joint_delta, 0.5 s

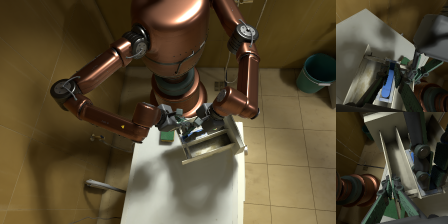R joints 21 99 -9 111 -56 66 -47, 482 -306 1008, 21 50 -84, 93 -38 0, 2. L joints 105 -1 -53 33 -74 83 -57, 545 -348 1056, -22 -53 -82, -93 37 1, 15. Torso joints 311. Camera 763 -518 1954, -36 18 -91, 65 75 -11

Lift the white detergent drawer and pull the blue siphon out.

R486499508501504493495498 L552509518454525545492485
